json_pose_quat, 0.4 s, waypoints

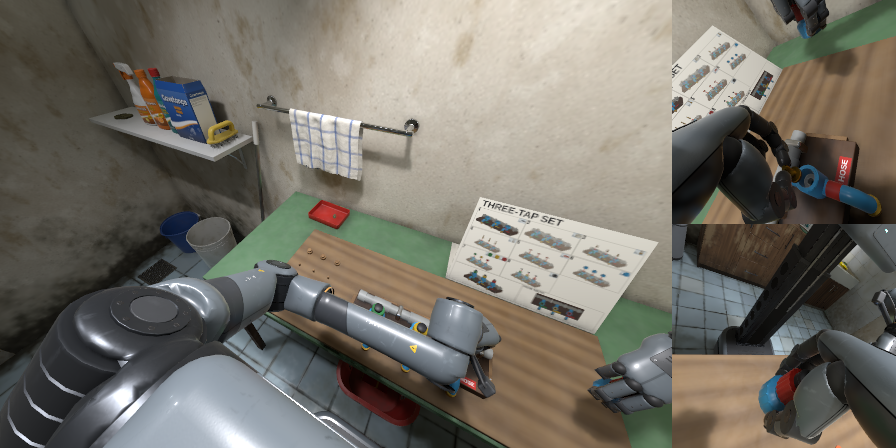R 452 -381 179, 2 1 -100, -77 64 -1, 36, tips 17 20 124, 26 73 125, 6 71 124, -14 43 56. L 421 -143 129, 0 -1 -100, -75 67 0, 0, tips 17 -34 108, 24 -52 109, 6 -44 67, -13 -41 60. Base. Camera 122 40 702, 63 35 -69, 48 -88 0
{"right": {"position": [0.452, -0.381, 0.179], "rotation": [0.012, -0.423, 0.906, -0.002], "gripper": 0.036, "thumb": [0.017, 0.020, 0.124], "index": [0.026, 0.073, 0.125], "middle": [0.006, 0.071, 0.124], "ring": [-0.014, 0.043, 0.056]}, "left": {"position": [0.421, -0.143, 0.129], "rotation": [0.002, 0.409, -0.913, 0.004], "gripper": 0.000, "thumb": [0.017, -0.034, 0.108], "index": [0.024, -0.052, 0.109], "middle": [0.006, -0.044, 0.067], "ring": [-0.013, -0.041, 0.060]}, "base": [0.000, 0.000, 0.000]}

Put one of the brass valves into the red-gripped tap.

{"right": {"gripper": 0.021, "thumb": [0.019, 0.040, 0.120], "index": [0.025, 0.061, 0.123], "middle": [0.006, 0.064, 0.122]}, "left": {"position": [0.422, -0.146, 0.101], "rotation": [0.002, 0.409, -0.912, 0.004], "thumb": [0.018, -0.037, 0.106], "index": [0.024, -0.048, 0.107], "middle": [0.006, -0.044, 0.068]}}
